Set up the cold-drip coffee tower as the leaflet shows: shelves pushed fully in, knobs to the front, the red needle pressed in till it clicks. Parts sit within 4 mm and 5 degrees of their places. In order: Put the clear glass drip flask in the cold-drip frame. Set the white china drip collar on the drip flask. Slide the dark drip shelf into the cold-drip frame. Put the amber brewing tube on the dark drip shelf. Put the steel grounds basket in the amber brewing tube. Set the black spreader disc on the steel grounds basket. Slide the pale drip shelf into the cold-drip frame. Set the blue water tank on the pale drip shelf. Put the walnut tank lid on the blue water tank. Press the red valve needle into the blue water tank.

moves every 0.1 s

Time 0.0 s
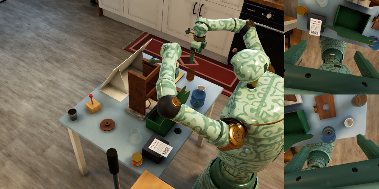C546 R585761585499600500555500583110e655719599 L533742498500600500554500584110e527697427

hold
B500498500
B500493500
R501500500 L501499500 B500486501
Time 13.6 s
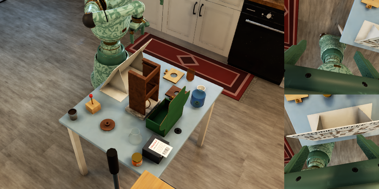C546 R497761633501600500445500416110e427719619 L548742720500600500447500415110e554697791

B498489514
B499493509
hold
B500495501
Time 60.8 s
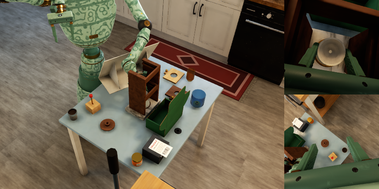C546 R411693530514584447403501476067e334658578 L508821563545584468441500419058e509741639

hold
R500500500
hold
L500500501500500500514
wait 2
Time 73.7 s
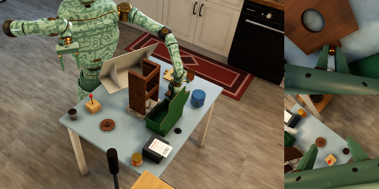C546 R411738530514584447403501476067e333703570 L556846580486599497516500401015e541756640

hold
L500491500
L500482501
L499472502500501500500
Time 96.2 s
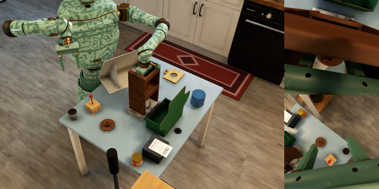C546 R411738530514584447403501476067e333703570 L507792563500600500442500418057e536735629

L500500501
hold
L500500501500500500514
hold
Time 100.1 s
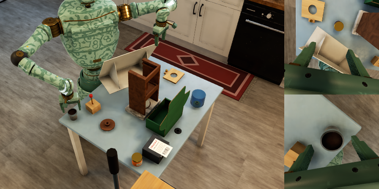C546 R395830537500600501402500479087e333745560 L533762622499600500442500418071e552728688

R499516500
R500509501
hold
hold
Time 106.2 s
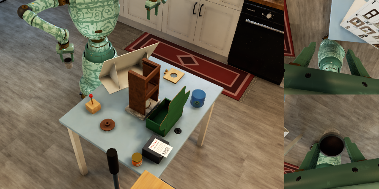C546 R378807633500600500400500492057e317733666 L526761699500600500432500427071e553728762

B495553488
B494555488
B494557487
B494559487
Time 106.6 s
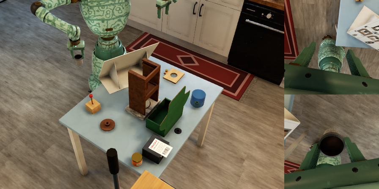C546 R395807643500600500400500495057e335733678 L545761703500600500429500429071e575728765

B494559487
B494559487
B495558487
B495556488
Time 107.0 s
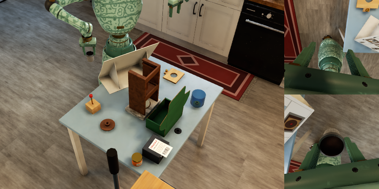C546 R414807652500600500400500499057e355733689 L566761707500600500427500432071e598728768

B494553488
B494550489
B495547490
B496543491
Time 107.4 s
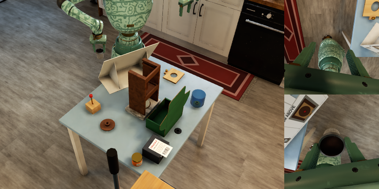C546 R430807660500600500400500502057e373733699 L584761710500600500425500434071e618728769

B496538491
B497533492
B497528494
B498522496
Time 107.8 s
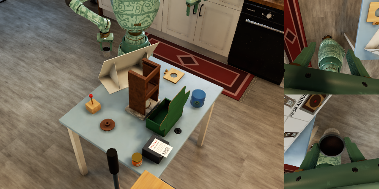C546 R441807664500600500400500505057e385733705 L597761711499600500423500436071e632728770

B498515497
B499509498
B500505498
B502506494
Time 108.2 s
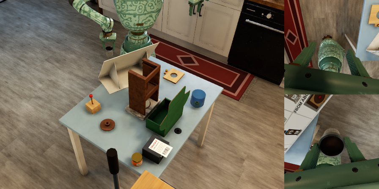C546 R445807666500600500400500505057e389733707 L601761711500600500423500437071e636728770

B504512485
B507520476
B510528466
B513535457
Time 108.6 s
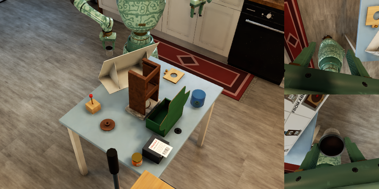C546 R445807668500600500401500512057e392733712 L603761703500600500419500442071e643728759

B516542449
B518548442
B520553435
B523558430
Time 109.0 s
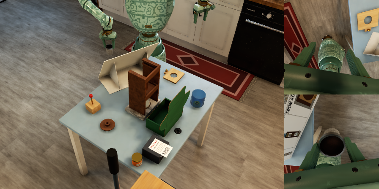C546 R445807673500600500404500528057e399733725 L607761681500600500410500456071e655728730

B525562425
B526565421
B527567419
B527568418
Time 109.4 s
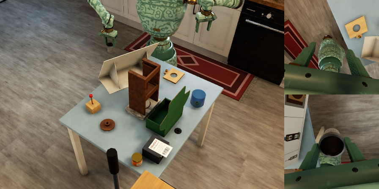C546 R446807679500600500413500549057e414733740 L606761650500600500403500478071e664728687

B527568418
B527567419
B526565421
B525562424
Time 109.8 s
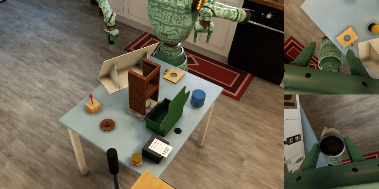C546 R449807685500600500427500569057e433733753 L598761619500600500400500501071e663728641

B523558429
B521554434
B519549441
B516543449
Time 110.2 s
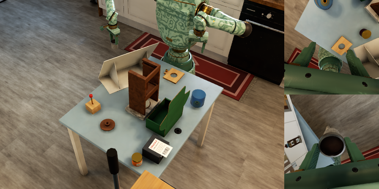C546 R453807690500600500442500581057e450733759 L585761596500600501402500521071e653728605

B513537456
B511530464
B508522474
B505513484
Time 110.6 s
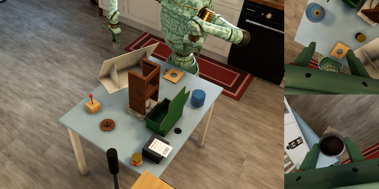C546 R455807691500600500451500587057e459733761 L577762584500600501405500531071e645728586

hold
hold
hold
hold
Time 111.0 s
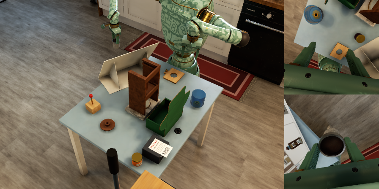C546 R455807692500600500452500588057e460733761 L575761583500600500405500533071e644728584

hold
L503499493498502501471
L507499483497505501500
L512500469494509502500
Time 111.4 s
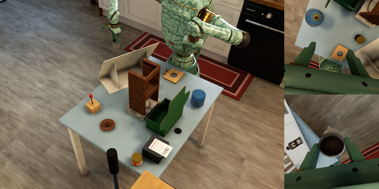C546 R455807692500600500452500588057e460733761 L577761580499600498407500536071e646729584

L515500458492513504500
L516499452491515505500
L517499449490515505500
L516503448490515506500
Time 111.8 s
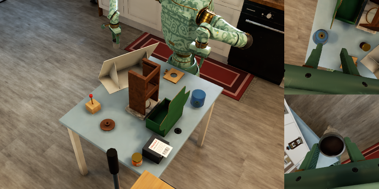C546 R455807692500600500452500588057e460733761 L583761561491599488416499554042e652733587

L513509449490515506500
L508519451490515506500
L502528455491514507500
L496536463493512506500
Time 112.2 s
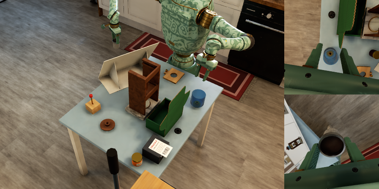C546 R455807692500600500452500588057e460733761 L586769540479596480429499571042e656737589

L491542470494510505500
L486546476495508505500
L484548480496506505500
L483549483496506504500
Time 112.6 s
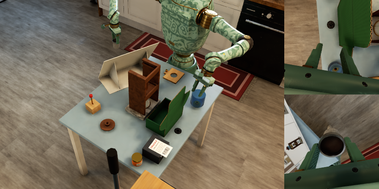C546 R455807692500600500452500588057e460733761 L581788529470593478438499579042e653739587

L484550484496506504500
L483549484497506504500e480504489
L483549484497505504500e476504488
L483548483497505504500
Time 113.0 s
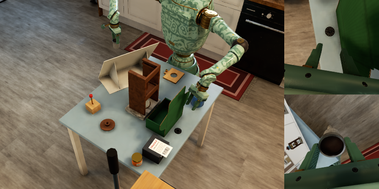C546 R455807692500600500452500588057e460733761 L574809523464590477446499584042e644740583

L484549484497506504500
L484548484497506504500
L485544486497505504500
L488533489498503503500
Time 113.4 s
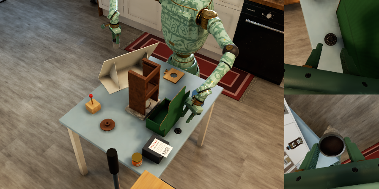C546 R455807692500600500452500588057e460733761 L568829516458588478453500588042e631748579

L492522493499502502500
L496511497
L499504500499500501500
hold
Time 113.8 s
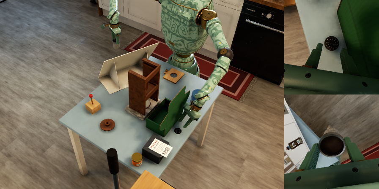C546 R455807692500600500452500588057e460733761 L566835514455587478455500589042e626753579

hold
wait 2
L500499500
L499499499
hold
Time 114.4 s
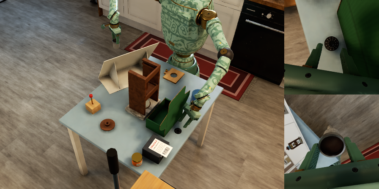C546 R455807692500600500452500588057e460733761 L566835514455587477455500589042e626753579

hold
hold
L498505501
L495512500
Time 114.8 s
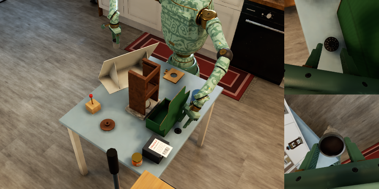C546 R455807692500600500452500588057e460733761 L565837514455587478455500589042e625754579

L492517499
L491517498
L492515498
L494512497
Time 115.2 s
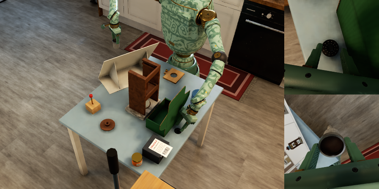C546 R455807692500600500452500588057e460733761 L562844513455587478455500589042e619760579

L497507498
hold
hold
L500500500500500500460
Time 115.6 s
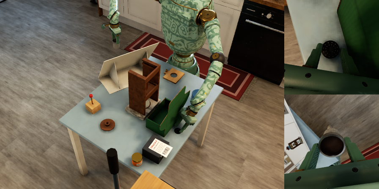C546 R455807692500600500452500588057e460733761 L561845512455587477455500589037e616762580

L500500500500500500460
L500500501500500500479
hold
hold
hold
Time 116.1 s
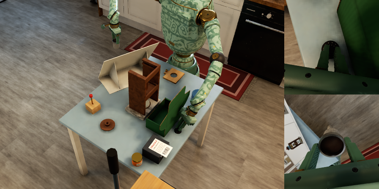C546 R455807692500600500452500588057e460733761 L561845512455587477455500589013e616762580

R503491501 L501491500
R505482503 L501481500
R509469505 L502471502e514476496
R512458506 L504465505
